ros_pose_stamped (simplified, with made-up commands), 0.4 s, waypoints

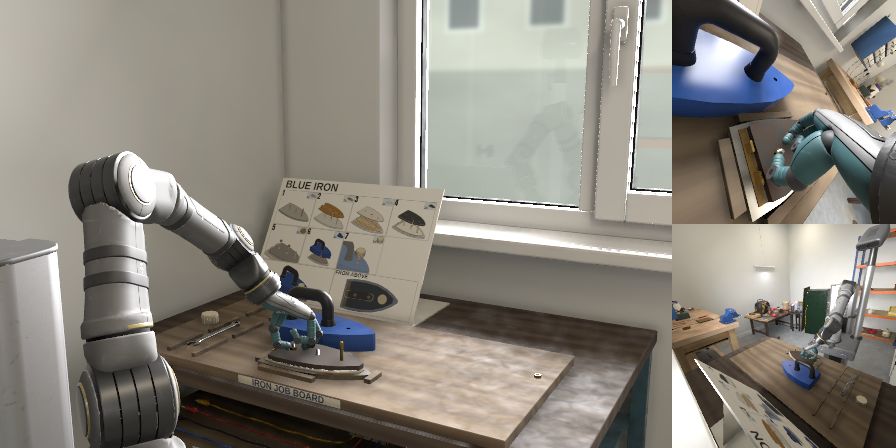R 483 1 37, -1 0 -100, 44 -90 0, 9, tips 14 24 90, 15 54 92, 5 37 62. Base. Camera -578 -574 498, 89 42 -19, 42 -91 -1
pose: {position: {x: 0.4826, y: 0.0009, z: 0.0369}, orientation: {x: -0.974, y: -0.227, z: 0.003, w: 0.001}}
gripper: {position: 0.0089}
thumb: {thumb_x: 0.0144, thumb_y: 0.0241, thumb_z: 0.0902}
index: {index_x: 0.0147, index_y: 0.0544, index_z: 0.0917}
middle: {middle_x: 0.0053, middle_y: 0.0369, middle_z: 0.0624}
base: {forward: 0.0000, left: 0.0000, turn_left: 0.000}

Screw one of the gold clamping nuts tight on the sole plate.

pose: {position: {x: 0.4831, y: 0.0040, z: 0.0354}, orientation: {x: -0.788, y: -0.615, z: -0.001, w: 0.004}}
gripper: {position: 0.0083}
thumb: {thumb_x: 0.0144, thumb_y: 0.0251, thumb_z: 0.0911}
index: {index_x: 0.0145, index_y: 0.0543, index_z: 0.0917}
middle: {middle_x: 0.0052, middle_y: 0.0370, middle_z: 0.0625}
base: {forward: -0.0001, left: -0.0001, turn_left: 0.000}
